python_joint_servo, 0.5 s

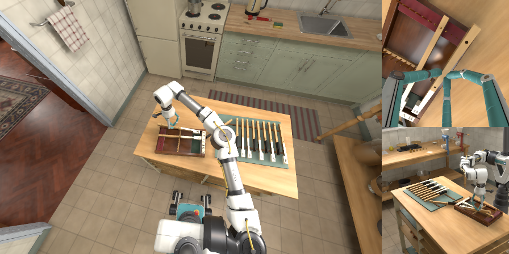R joints 108 -9 -88 44 -85 100 -129, 617 178 96, -4 -6 -100, 100 3 -4, 6, tips 0 -14 198, 4 6 197, -3 6 197. Torso joints 225. Base. Camera 187 8 908, 47 5 -88, 10 -99 0
arm.servo_j([1.879, -0.153, -1.532, 0.773, -1.490, 1.747, -2.243])
arm.gripper.move(0.006)
arm.move_thumb(0.000, -0.014, 0.198)
arm.move_index(0.004, 0.006, 0.197)
arm.move_middle(-0.003, 0.006, 0.197)
torso.move(0.225)
base.move(0.000, 0.000, 0.000)

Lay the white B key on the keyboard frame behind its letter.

arm.servo_j([1.878, -0.134, -1.531, 0.780, -1.486, 1.756, -2.244])
arm.gripper.move(0.012)
arm.move_thumb(0.000, 0.006, 0.191)
arm.move_index(-0.013, -0.007, 0.188)
arm.move_middle(0.014, -0.008, 0.188)
base.move(-0.001, 0.001, 0.004)
